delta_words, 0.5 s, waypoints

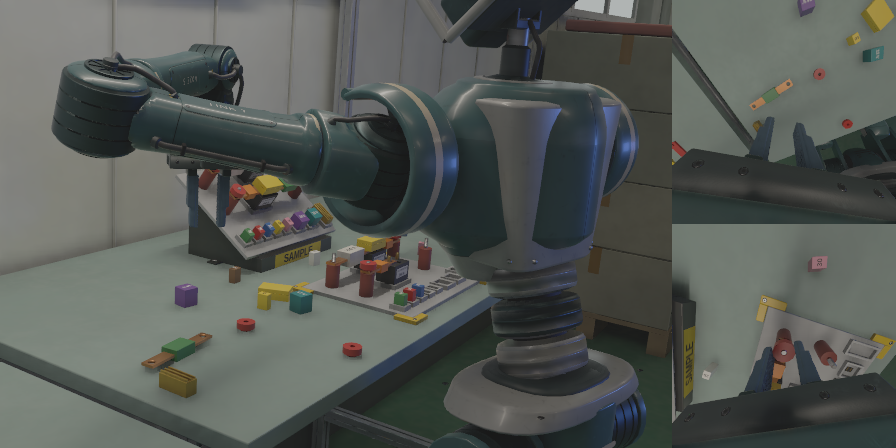R 148 403 1632, 1 100 0, 100 -1 -3, 29. L -164 278 1124, 0 100 -1, 96 0 29, 28. Base. Camera 480, 2 24 97, 100 -7 0

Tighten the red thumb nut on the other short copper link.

R right 0 tipaway 1 cw 63 close 28 L right 0 B500500500
